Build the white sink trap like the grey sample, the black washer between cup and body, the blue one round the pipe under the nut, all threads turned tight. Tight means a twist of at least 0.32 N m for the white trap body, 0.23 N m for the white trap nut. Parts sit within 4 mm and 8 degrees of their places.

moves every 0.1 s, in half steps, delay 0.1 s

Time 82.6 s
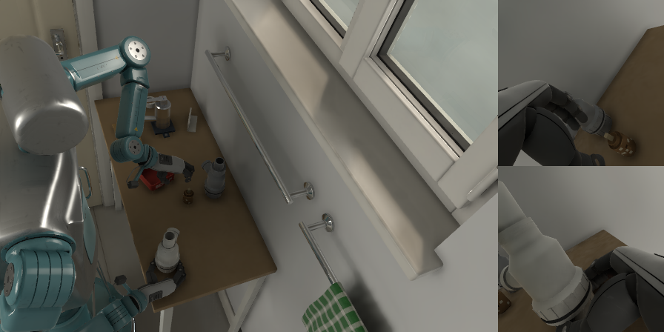C551 R490798385505531595600500495051t515512624i521578625m504579626e420756290 L488769445519596521405523481047t515484624i521422625m504422625e443699496

L443524587514492488500e380538543
L438524582514490488500e382526533
L430524575513492490500e382518522
L425524569511492489500e386508514
L418522565511492489500e393498507
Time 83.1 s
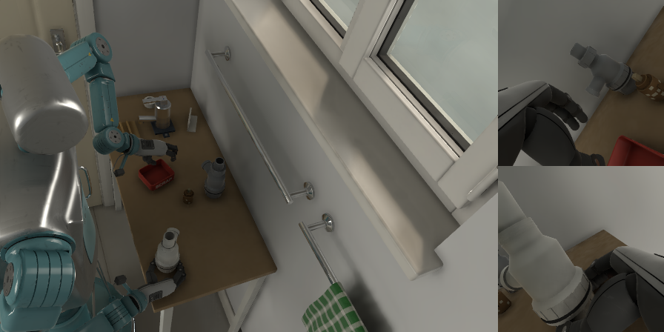C551 R490798385505531595600500495051t515512624i521578625m504579626e420756290 L473775468526590534409534477047t515484624i521422625m504422625e412708506

L415522562511492489500e407490501
L416522561511494489500e421484498
L417522559511494489500e436482497
L419520558511492489500
L429518551510494490500
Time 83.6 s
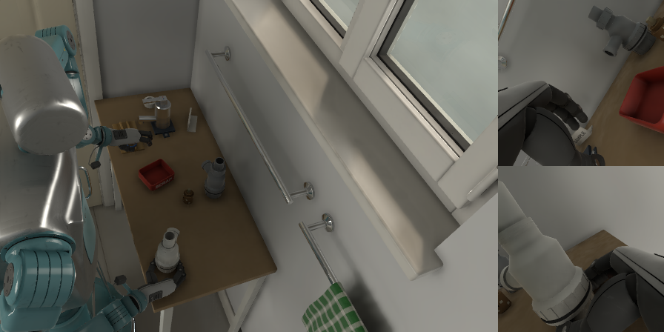C551 R490798385505531595600500495051t515512624i521578625m504579626e420756290 L451781485532584544415546476047t515484624i521422625m504422625e389705507

L444514540507496493500
L465508527506496497500
L483504512
hold
L500500500500500500500
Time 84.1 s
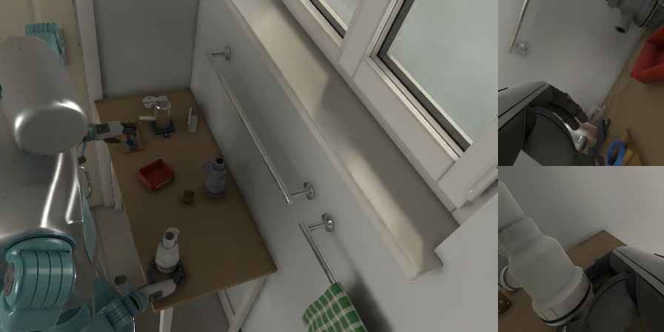C551 R490798385505531595600500495051t515512624i521578625m504579626e420756290 L439784494535579550418552476047t515484624i521422625m504422625e383703506

hold
L501502501t500502500i500498500m500498500
L504504504493500504500
L506506506486500509500
L507508510482500513500
L507512513478500517500
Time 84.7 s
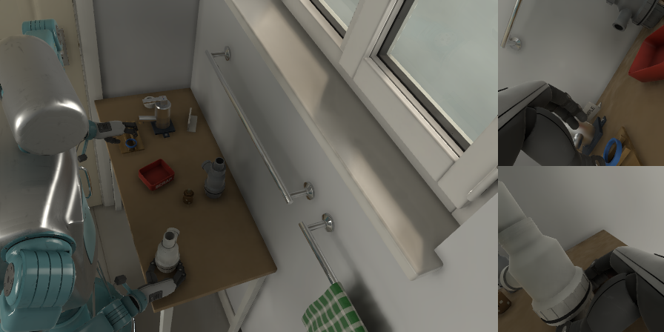C551 R490798385505531595600500495051t515512624i521578625m504579626e420756290 L439785494532583545416547472050t515485624i521420625m504420625e382701506

L510512513473500519500
L510512513471500519500
L510514513471500519500
L510514515472500520500
L510514515472500520500
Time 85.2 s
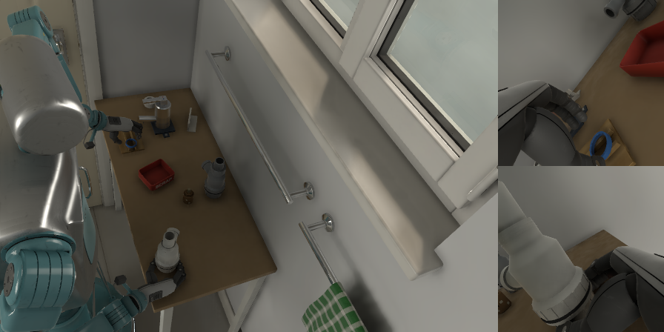C551 R490798385505531595600500495051t515512624i521578625m504579626e420756290 L441789497516596524410524463050t515486624i521420625m504420625e375693505

L509514514472500520500
L509514511475500517500
L509514511479500513500
L507522507486500509500
L503530503493500504500
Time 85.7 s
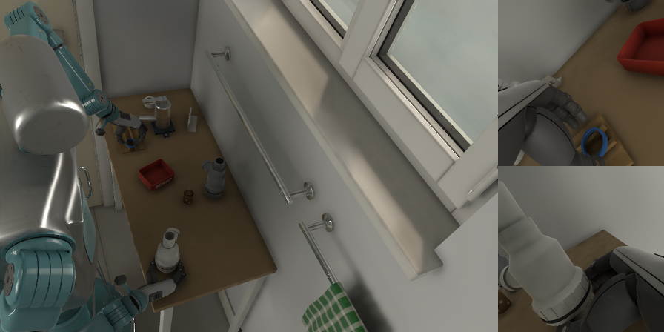C551 R490798385505531595600500495051t515512624i521578625m504579626e420756290 L443793500501600502408502461050t515486624i521420625m504420625e374690505

L500522500
hold
L500502500
hold
L500500500
